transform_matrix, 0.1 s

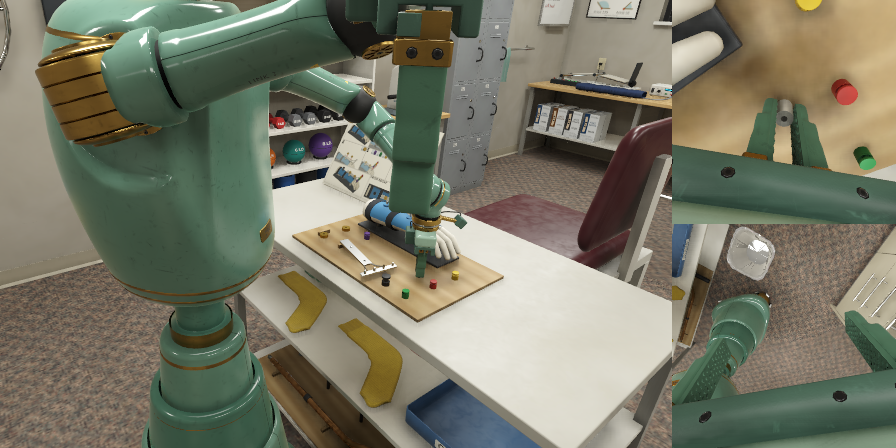R 397 -437 535, 0 0 -100, 0 -100 0, 110. L 439 305 28, 0 1 -100, 6 -100 -1, 15. Base. Camera 397 -725 620, -15 89 -42, 98 18 3
right matrix: 1.000 0.000 0.004 0.397 0.000 -1.000 0.000 -0.437 0.004 0.000 -1.000 0.535; gripper: 0.110
left matrix: 0.998 0.062 0.000 0.439 0.062 -0.998 0.009 0.305 0.001 -0.009 -1.000 0.028; gripper: 0.015
base: 0.000 0.000 0.000

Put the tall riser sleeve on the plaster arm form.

left matrix: 0.998 0.062 0.000 0.439 0.062 -0.998 0.008 0.305 0.001 -0.008 -1.000 0.030; gripper: 0.008
